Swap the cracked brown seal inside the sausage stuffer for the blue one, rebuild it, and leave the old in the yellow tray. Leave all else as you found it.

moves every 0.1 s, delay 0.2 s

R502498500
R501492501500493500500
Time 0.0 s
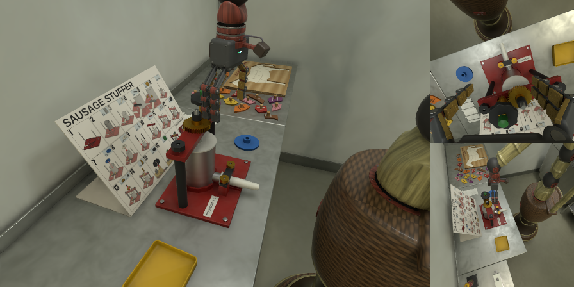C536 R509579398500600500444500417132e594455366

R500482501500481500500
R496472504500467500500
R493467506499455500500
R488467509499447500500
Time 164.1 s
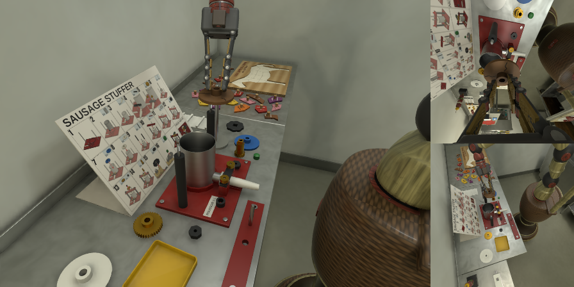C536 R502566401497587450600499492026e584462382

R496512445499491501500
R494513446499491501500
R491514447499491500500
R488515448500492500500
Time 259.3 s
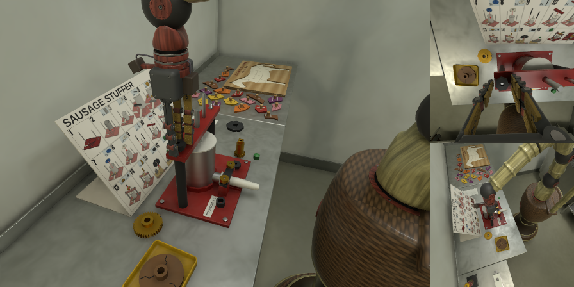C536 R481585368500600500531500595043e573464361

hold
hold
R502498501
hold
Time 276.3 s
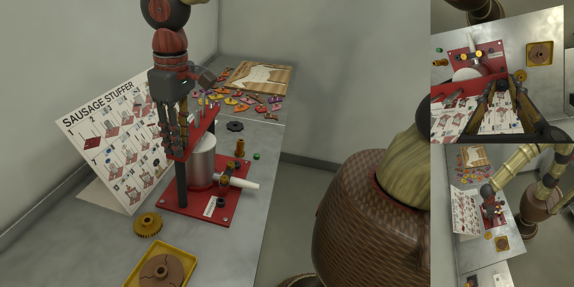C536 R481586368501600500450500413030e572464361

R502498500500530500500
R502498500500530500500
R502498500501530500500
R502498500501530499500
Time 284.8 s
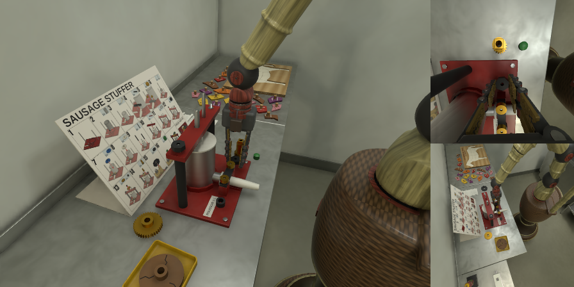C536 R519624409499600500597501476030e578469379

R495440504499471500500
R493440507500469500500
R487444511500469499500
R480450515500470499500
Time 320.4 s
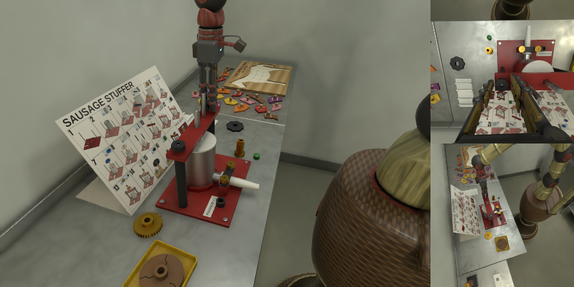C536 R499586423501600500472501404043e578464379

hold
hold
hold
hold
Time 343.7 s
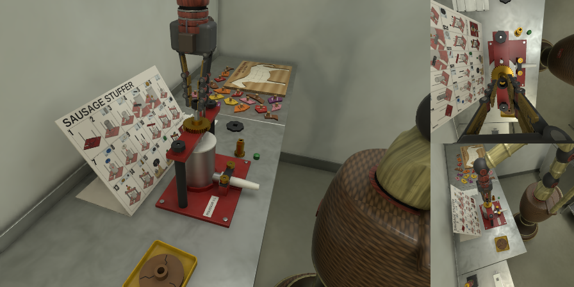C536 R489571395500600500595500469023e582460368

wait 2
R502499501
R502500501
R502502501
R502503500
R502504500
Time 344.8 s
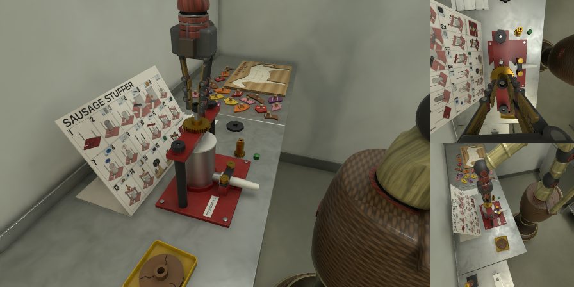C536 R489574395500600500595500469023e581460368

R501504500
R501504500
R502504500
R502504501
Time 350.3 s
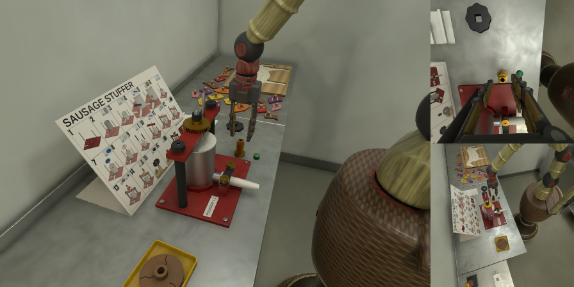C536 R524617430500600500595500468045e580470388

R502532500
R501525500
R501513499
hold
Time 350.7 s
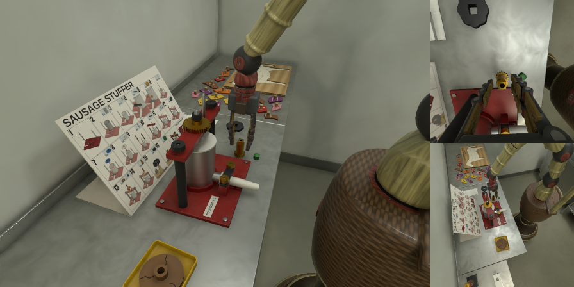C536 R524629430501600499595499469045e574476392

hold
hold
hold
R501499501500500500472
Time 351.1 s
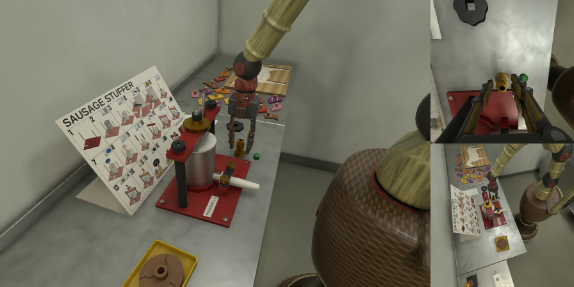C536 R524630430500600499595500469045e574476393

hold
hold
hold
hold
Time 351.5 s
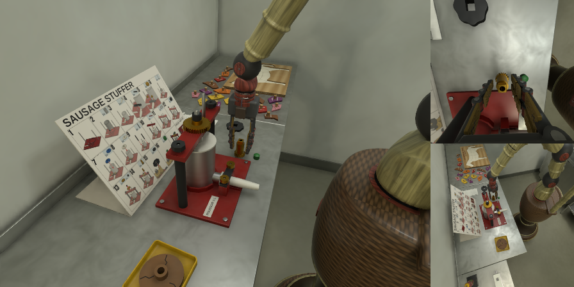C536 R524630430500600499595500469043e573477393

hold
hold
hold
hold
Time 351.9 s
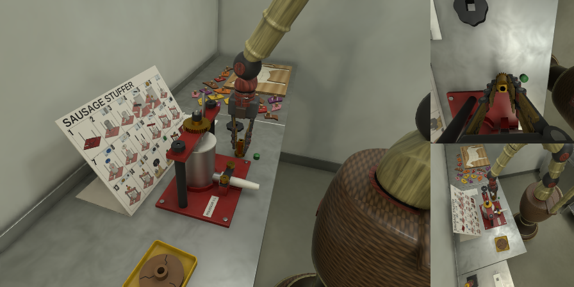C536 R524630430500600499595500469026e573477393

hold
R501492500
R501481500500499500500
R500465500501496501500
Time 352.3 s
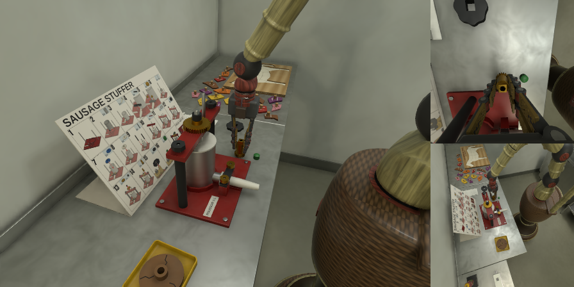C536 R524630430500600499595499469026e574476393

R500451499500493501500
R499443499500490500500
R497441499500488500500
R495443498500486499500
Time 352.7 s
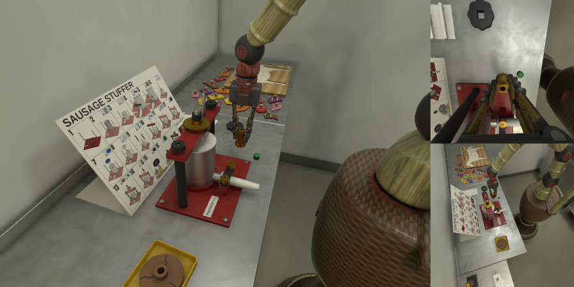C536 R524616430499600500597501476026e580470388

R493443495499485499500
R489444493499485500500
R484446489499484500500
R478449485500484500500
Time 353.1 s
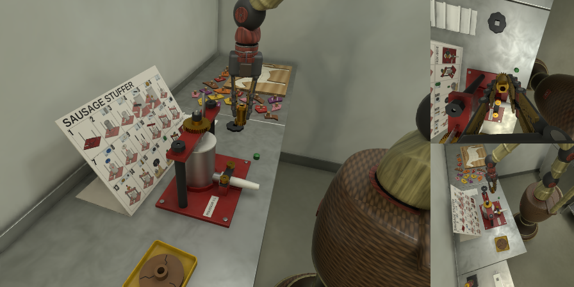C536 R522593428500600500600500495026e589462380

R474452482500484500500
R471453480500484500500
R470455479499484500500
R469457479499485501500
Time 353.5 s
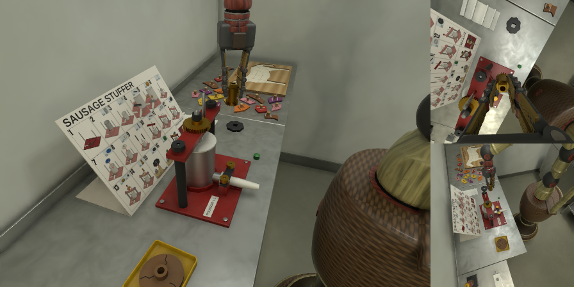C536 R511572421500600500598499520026e593457373

R469460478499487501500
R471468479499489500500
R475480482500492500500
R483497487500495501500
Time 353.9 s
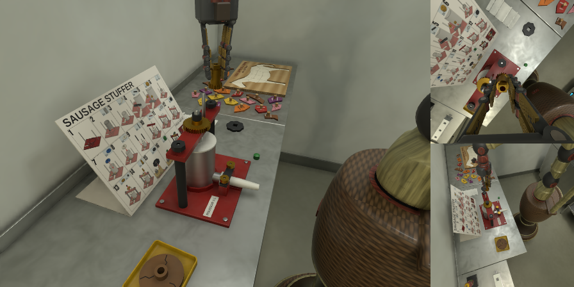C536 R500558413500600500593500536026e591456371

R492510494500497501500
R499513498499498501500
R502507500
hold
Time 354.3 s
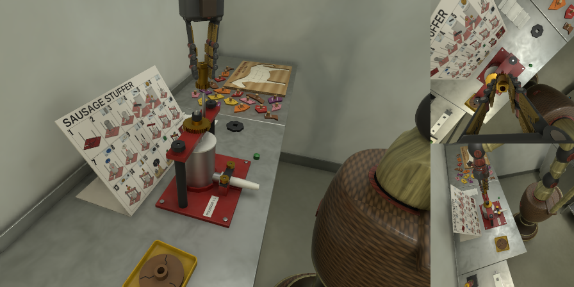C536 R493558408501600500590499543026e587457370

hold
hold
hold
R501498501
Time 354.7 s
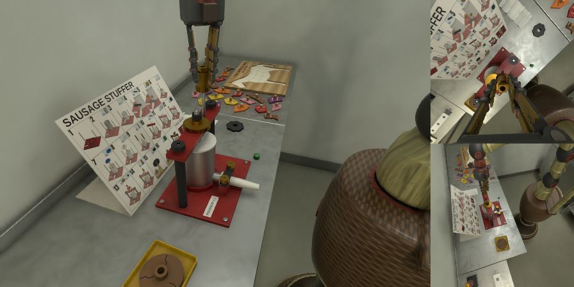C536 R493559408500600500590500543026e586458370

hold
hold
hold
hold
hold
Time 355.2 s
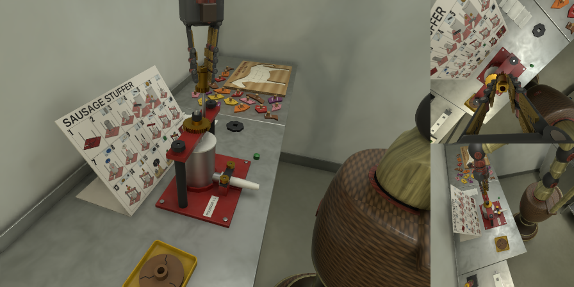C536 R493559408500600500590500543026e586458371

R502497500
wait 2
R503498500
R503499500
R502501500500499500500
R502502500
R501502500
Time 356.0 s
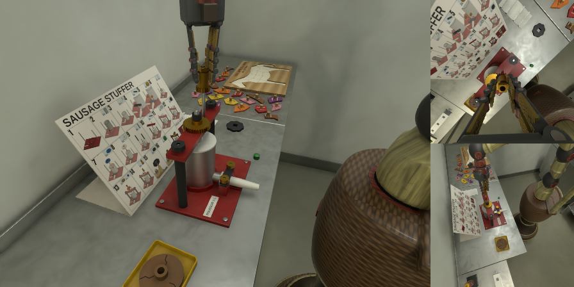C536 R494560408500600500590500543026e586458370

R502501500
R502501500
R502502501
R501501501
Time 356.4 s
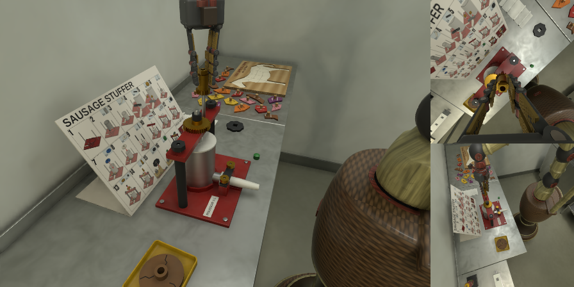C536 R493561408500600500590500544026e586458371

hold
hold
R501506500
R502515500
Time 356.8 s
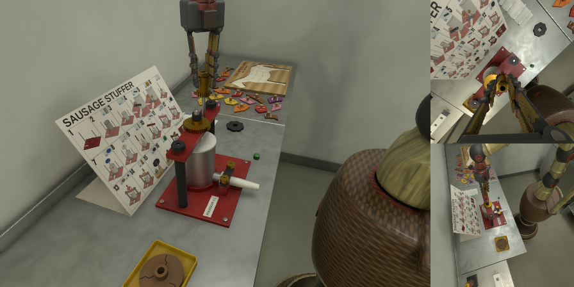C536 R494563408500600499590500544026e585458371

R502523500
R502524500
R502525500
R502523501
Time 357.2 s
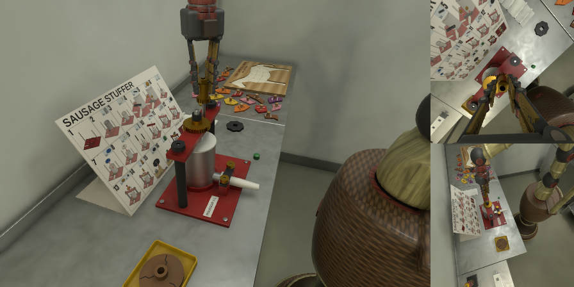C536 R493568408500600500590500544026e584459372

R502517501
R502510500
R502503500
hold
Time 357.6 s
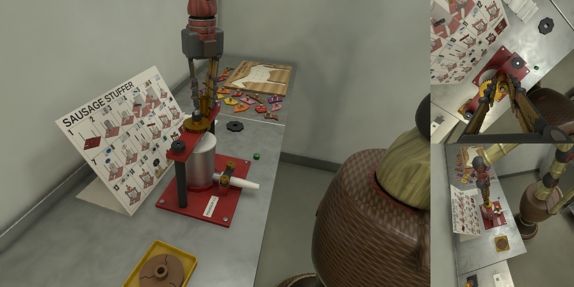C536 R493579408500600500590500544026e580461373

hold
R502499500500500500540
R502499500500500500540
R502499500500500500540
R502499500500500500540
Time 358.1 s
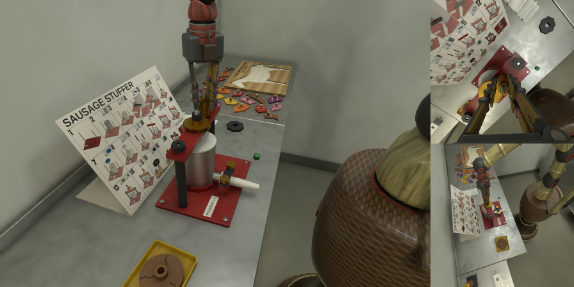C536 R494580408500600500590500544026e580462373

R501498500500500500540
R501498500500500500540
R501498500500500500540
R502499500500500500536
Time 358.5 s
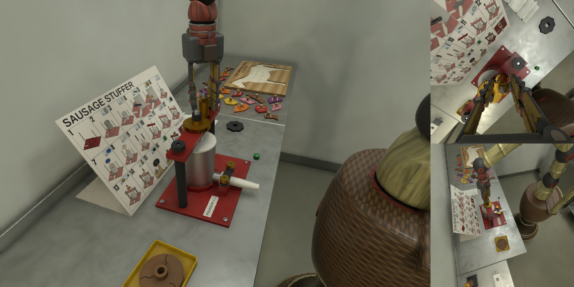C536 R494580408500600500590500544045e580462373

hold
hold
hold
hold
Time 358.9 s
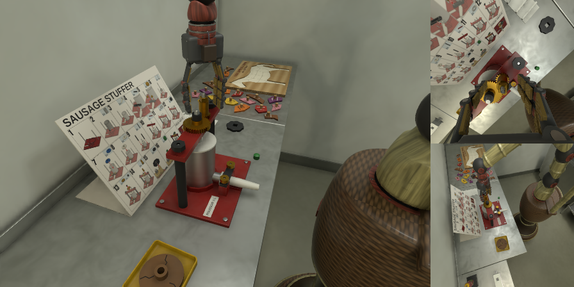C536 R494580408500600500590500544085e580462373

R501491501
R501479501
R502467502500501500500
R504463505500502500500
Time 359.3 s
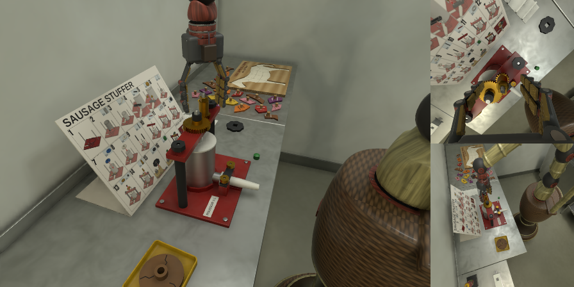C536 R493578408500600500590500544090e581461373

R508471515500504500500
R514488529500506500500
R519507541500509500500
R522520547500511500500
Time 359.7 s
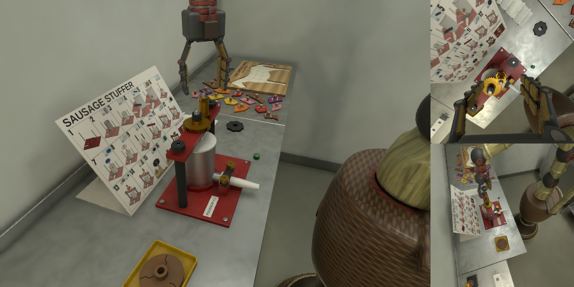C536 R495567410500600500591500541090e585459372

R522527547500513500500
R522531546500514500500
R522532545501514500500
R522533545501515499500
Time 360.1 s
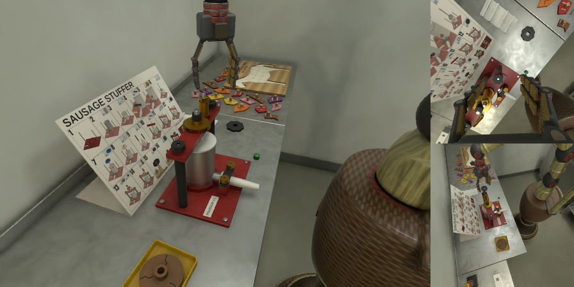C536 R503575430500600499597500525090e583462381

R521535544501515499500
R520535544501515500500
R520537542502515500500
R520538541502515500500
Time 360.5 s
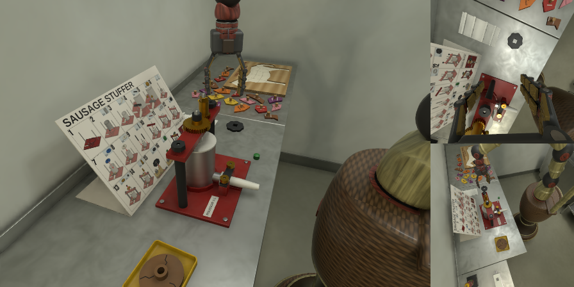C536 R511589448501600499600499505090e580468392

R519540540501515500500
R518541539501514500500
R517545534501512500500
R514547529502511500500
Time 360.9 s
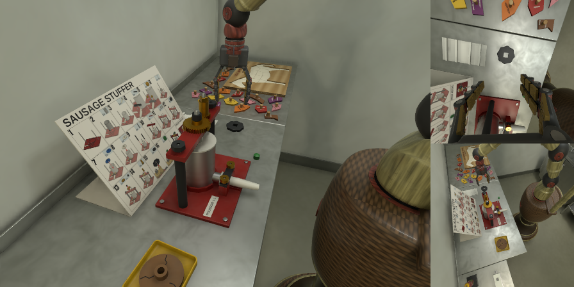C536 R518605465500600499599499484090e576476405

R510543520502509500500
R505535510
R502523502501502501500
R501510499501501501500
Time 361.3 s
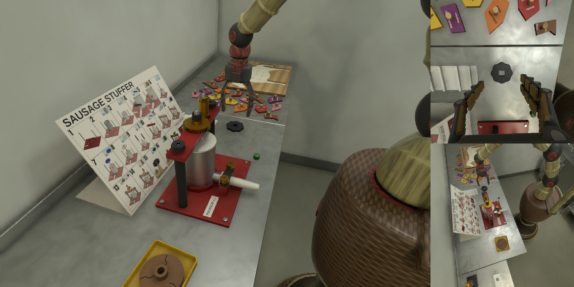C536 R523621476501600499596499471090e574484414

hold
hold
R500499498
hold
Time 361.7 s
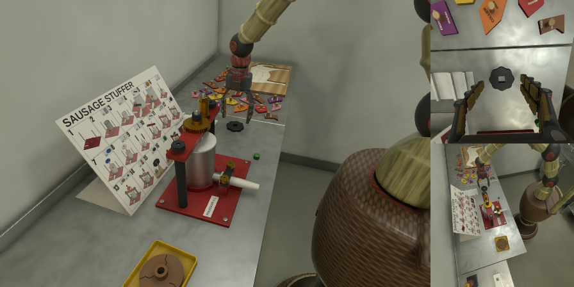C536 R524628477500600499595500469090e573487417

hold
R500498499
R499499498
hold
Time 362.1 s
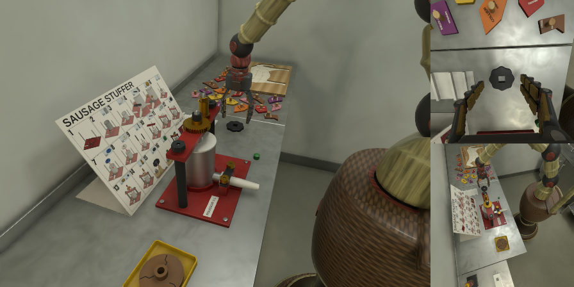C536 R523628477500600500595500469090e572488416

hold
R500498499
hold
hold
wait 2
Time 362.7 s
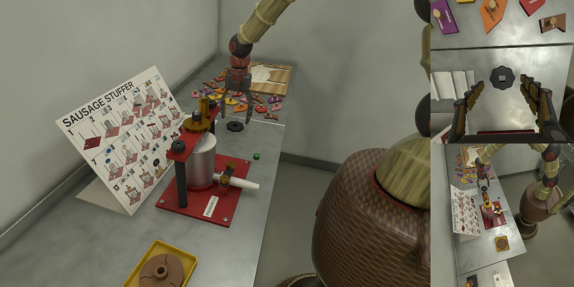C536 R523628477500600500595500469090e572488416

R500505499
R500515499
R501521498
R501519499
R501511499501500500500
R501503499
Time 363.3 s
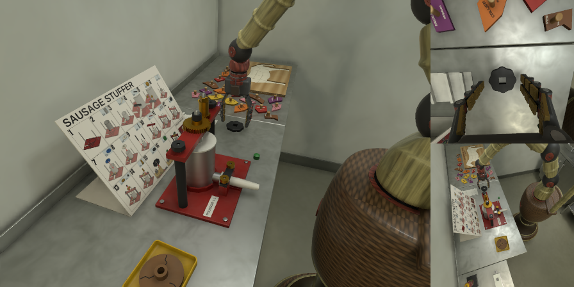C536 R523635476500600499595500469090e570492419

hold
hold
hold
hold
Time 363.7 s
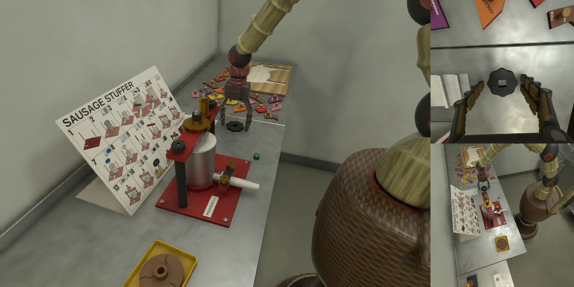C536 R523637476500600500595500469090e570492419

hold
hold
hold
R501498500500500500470
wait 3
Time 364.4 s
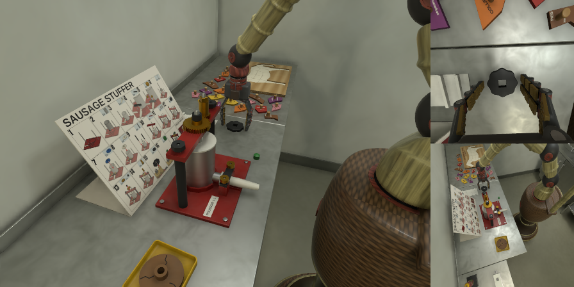C536 R523637477500600500595500469090e570493419

hold
hold
hold
hold
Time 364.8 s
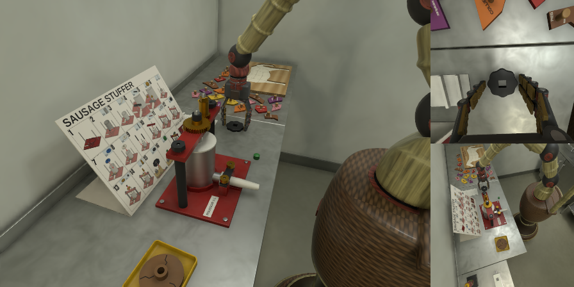C536 R523637477500600500595500469078e570493419

hold
hold
hold
hold
